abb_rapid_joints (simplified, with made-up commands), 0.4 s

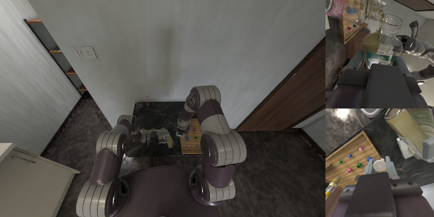R joints -2 24 40 100 0 15 -154, 394 -176 151, 1 0 -100, 41 91 1, 34. L joints -8 74 32 71 -88 -94 101, 377 -83 155, -11 -99 7, 14 5 99, 79. Torso joints 764. Base. Head -6 49. Camera 21 -8 892, 66 -7 -75, -10 -100 0
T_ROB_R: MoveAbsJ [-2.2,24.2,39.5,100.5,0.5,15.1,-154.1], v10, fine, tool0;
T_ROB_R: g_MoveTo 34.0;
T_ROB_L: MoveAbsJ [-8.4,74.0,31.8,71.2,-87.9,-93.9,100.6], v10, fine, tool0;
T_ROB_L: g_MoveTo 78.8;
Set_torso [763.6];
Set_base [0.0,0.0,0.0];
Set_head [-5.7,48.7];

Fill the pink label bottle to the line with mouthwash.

T_ROB_R: g_MoveTo 0.0;
T_ROB_L: MoveAbsJ [-8.3,74.3,31.6,71.0,-88.0,-94.3,101.7], v10, fine, tool0;
T_ROB_L: g_MoveTo 69.3;
